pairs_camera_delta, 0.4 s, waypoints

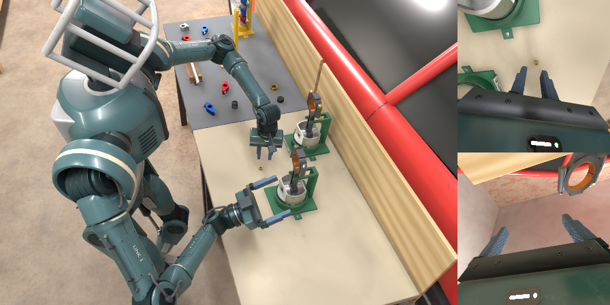R 147 124 1123, 90 -41 -13, -25 -75 61, 110. L 129 12 1413, 0 65 76, -100 -7 6, 28. Base. Camera 1170, 0 -65 -76

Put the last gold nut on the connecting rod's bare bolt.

R: position x=+0 y=+0 z=+0 rotation rx=+0.0 ry=+0.1 rz=+0.0 | L: position x=-2 y=+20 z=+27 rotation rx=+0.0 ry=+0.1 rz=+0.3 | base forward=+0 left=+0 turn_left=+0.0
